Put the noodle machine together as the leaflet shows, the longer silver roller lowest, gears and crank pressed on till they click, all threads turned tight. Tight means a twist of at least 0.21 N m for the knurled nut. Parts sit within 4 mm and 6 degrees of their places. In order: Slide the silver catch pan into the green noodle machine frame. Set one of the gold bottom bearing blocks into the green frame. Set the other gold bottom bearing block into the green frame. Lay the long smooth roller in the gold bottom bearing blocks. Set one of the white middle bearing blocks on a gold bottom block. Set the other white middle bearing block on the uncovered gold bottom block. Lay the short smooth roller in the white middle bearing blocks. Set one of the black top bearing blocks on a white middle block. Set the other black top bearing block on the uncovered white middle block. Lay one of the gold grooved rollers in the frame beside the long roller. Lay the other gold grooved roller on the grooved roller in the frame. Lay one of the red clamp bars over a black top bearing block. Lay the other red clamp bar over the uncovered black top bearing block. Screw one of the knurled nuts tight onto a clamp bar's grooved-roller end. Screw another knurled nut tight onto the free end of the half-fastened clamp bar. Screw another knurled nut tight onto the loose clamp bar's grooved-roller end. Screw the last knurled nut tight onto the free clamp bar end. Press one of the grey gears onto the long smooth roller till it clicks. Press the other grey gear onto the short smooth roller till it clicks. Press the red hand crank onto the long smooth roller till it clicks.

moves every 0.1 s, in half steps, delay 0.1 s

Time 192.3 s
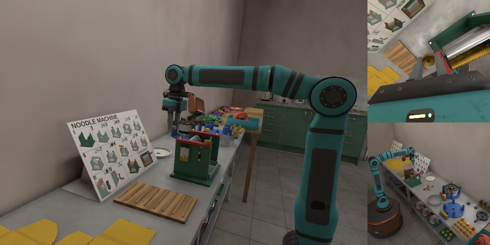C512 R497553480499600499565501576028

R544492504
R525514502
R513516500500498500500
R506510499
hold
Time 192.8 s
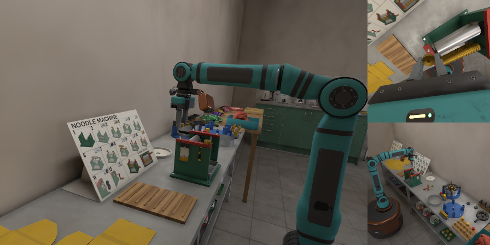C512 R502554481500600500562500578028

hold
hold
hold
R499516498
R499534498
R499548498
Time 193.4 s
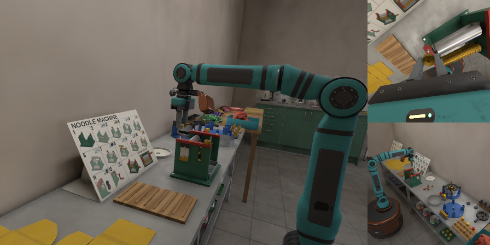C512 R502556481500600500562500578028

R502546499
R502538499
R502528499
R502522499
R502516499
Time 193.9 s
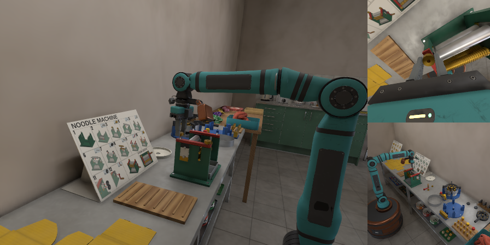C512 R502564481500600500562500578028

R502510499
hold
hold
R502500499502548499500
R502500499502594499500
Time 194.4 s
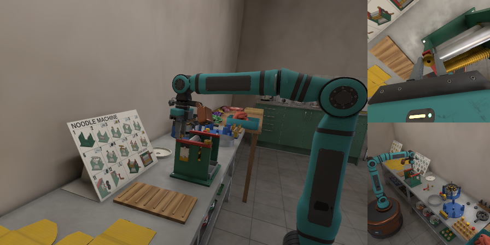C512 R502566481500600500566500575027

R502500499502630499500
R502500499502642499500
R502500499502646499500
R501500497500646500500
R501500497500646500500
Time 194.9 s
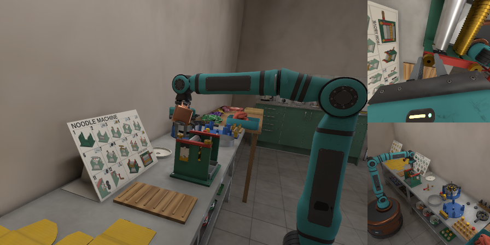C512 R502566481500600500599500488027

R501500497500646500500
R501500497500648500500
R501500497500648500500
R499500498500648500500
R499500498500646500500
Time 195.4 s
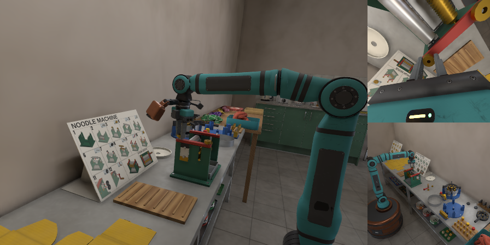C512 R502566481500600500539500408027

R499500498500646500500
R499500498500646500500
R500500500500648500500
R500500500500648500500
R500500500500648500500
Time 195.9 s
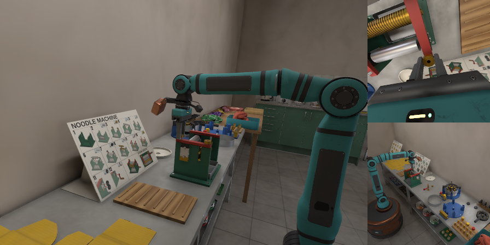C512 R502566481500600500440500420027

R500500500500646500500
R500500500500646500500
R500500500498646501500
R500500500498648501500
R500500500498648501500
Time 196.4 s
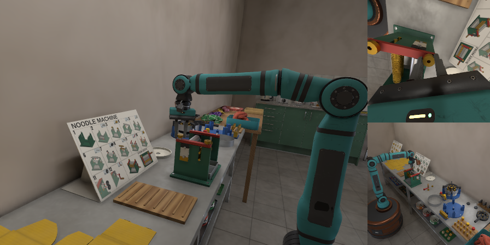C512 R502566481499600500401499511027

R500500500500648500500
R500500500500648500500
R500500500500646500500
R502500499500646500500
R502500499500646500500
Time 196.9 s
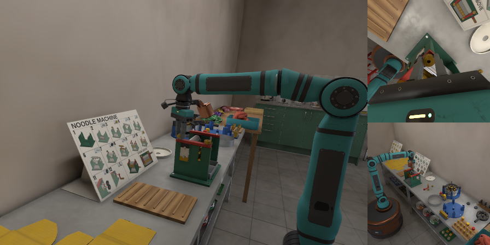C512 R502566481500600500460499592027

R502500499500642500500
R502500499500610500500
R502502499500570500510
R502502499500534500500
R502500499
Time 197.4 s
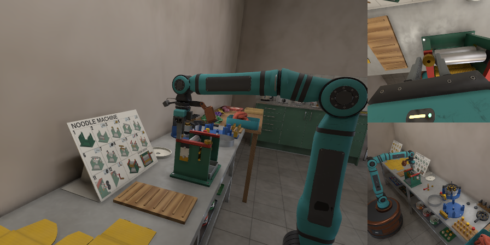C512 R502566481500600501529499596037

hold
hold
hold
R502494499500454500500
R502492499500408500500
R502492499500372500500
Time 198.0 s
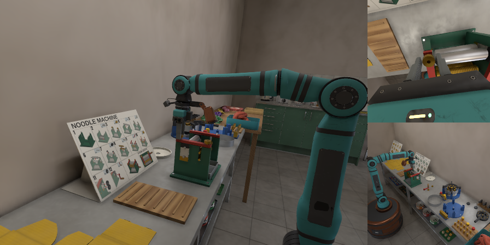C512 R502566481500600501519499598037

R502494499500360500500
R502496499500356500500
R502498499500354500500
R502498499501354502500
R502498499501354502500
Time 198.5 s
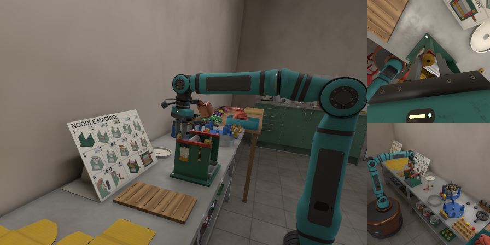C512 R502566481500600500428500569037

R502496499501354502500
R502498499500356500500
R502498499500356500500
R502498499501356502500
R503496497501354502500
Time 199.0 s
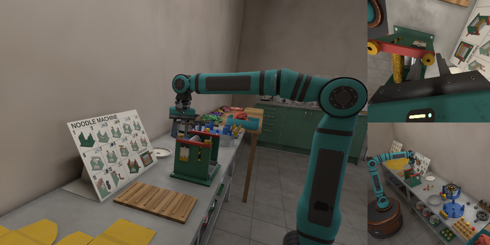C512 R502566481500600499404500472037

R503496497501354502500
R502498499500354500500
R502498499500356500500
R502498499500356500500
R502498499498356501500
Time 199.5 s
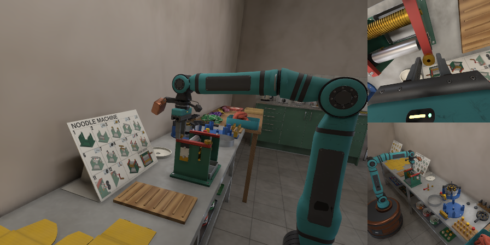C512 R502566481500600500476500403037

R502498499498354501500
R502498499498354501500
R502498499500354500500
R502498499500356500500
R502498499500356500500
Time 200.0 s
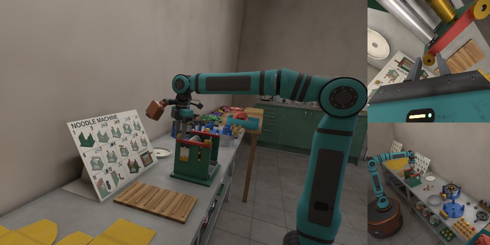C512 R502565481500600500572500430037

R502498499500356500500
R502498499500354500500
R502498499500354500500
R502498499500356500500
R502498499499382498500
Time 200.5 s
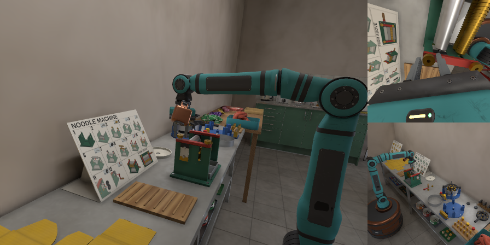C512 R502566481500600500596500527037

R502498499499420498483
R500498500500458500500
hold
hold
R502498499500500500492
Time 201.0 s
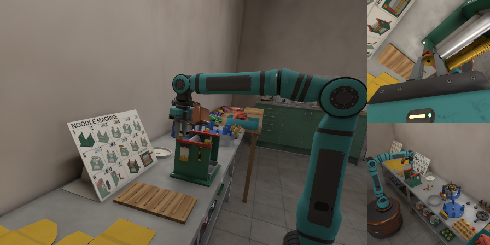C512 R502566481500600500574500567027

hold
hold
R502498499500546500500
R502498499500594500500
R502498499500630500500
R502498499500640500500
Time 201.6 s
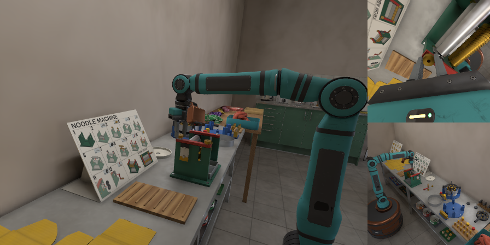C512 R502566481500600500595500532027

R502498499500644500500
R502498499500644500500
R502498499500646500500
R502498499500644500500
R502498499500644500500
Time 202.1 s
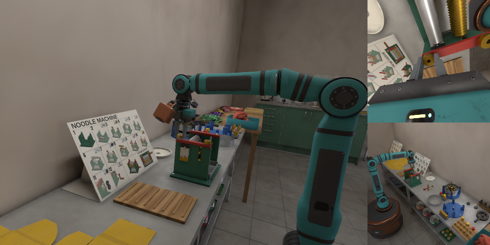C512 R502566481500600500576500435027

R500498500500644500500
R500498500500646500500
R500498500500646500500
R500498500500646500500
R500498500500646500500
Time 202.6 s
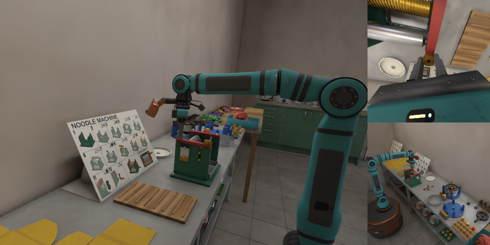C512 R502566481500600500483500402027

R500498500500646500500
R500498500500644500500
R500498500500644500500
R500498500500644500500
R500498500500646500500
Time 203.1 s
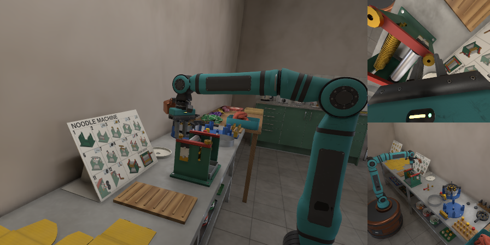C512 R502566481500600500406500465027

R500498500500646500500
R501498502500646500500
R501498502500644500500
R501498502500644500500
R501498502500644500500
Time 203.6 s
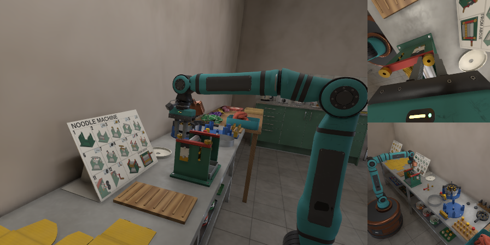C512 R502566481499600500423500563027

R501498502500646500500
R503498501500646500500
R502498499500644500500
R502498499500618500500
R502498499500580500510
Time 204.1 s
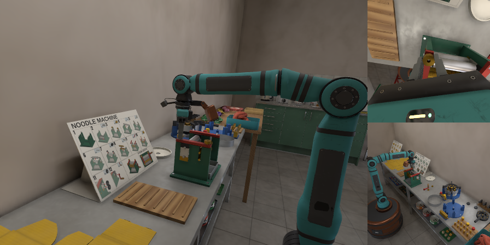C512 R502566481500600501513500599027

R502498499500542500500
hold
hold
hold
hold
R502498499500454500500
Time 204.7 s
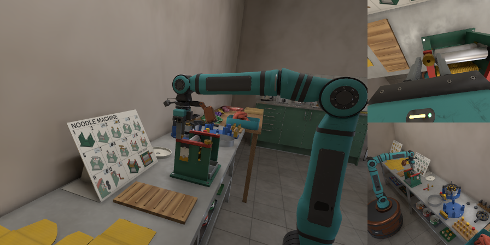C512 R502566481500600501531500595037

R502498499500408500500
R502498499500372500500
R502498499500358500500
R502496499500356500500
R502496499500354500500
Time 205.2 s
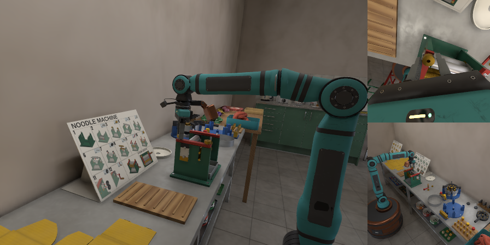C512 R502566481500600500462500592037

R502498499501354502500
R502498499501354502500
R502498499501356502500
R502498499501356502500
R502498499501356502500
